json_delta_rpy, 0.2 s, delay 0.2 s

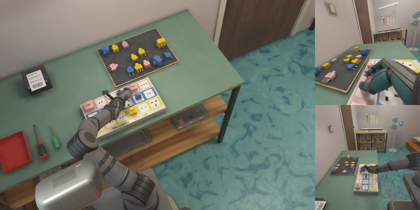R 600 -142 67, 81 0 -59, -3 -100 -4, 4, tips 13 27 104, 15 52 105, 5 34 54. Base. Camera -311 66 1415, 48 -21 -85, -44 -90 -3

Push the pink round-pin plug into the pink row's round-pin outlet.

{"arm": {"grip": 0.00, "thumb": {"thumb_x": -0.5, "thumb_y": -7.2, "thumb_z": 2.2}, "index": {"index_x": -0.3, "index_y": 6.4, "index_z": 2.8}}}
